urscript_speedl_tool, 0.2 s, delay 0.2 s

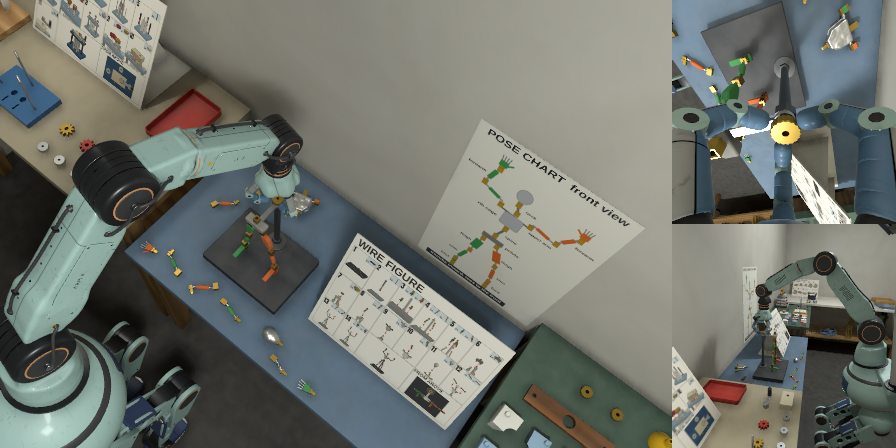R -15 1284 686, 0 100 0, 100 0 9, 29, tips 0 -23 131, 20 10 131, -19 10 132. Base. Camera 2192, 8 89 44, 100 -9 0

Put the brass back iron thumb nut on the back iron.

speedl(in_tool([0.000, 0.000, 0.000, -0.01, -0.01, -2.07]), a=5)
rq_move(204)
set_thumb([0.000, 0.000, 0.000])
set_index([0.000, 0.000, 0.000])
set_middle([0.000, 0.000, 0.000])
set_base([0.000, 0.000, 0.00])
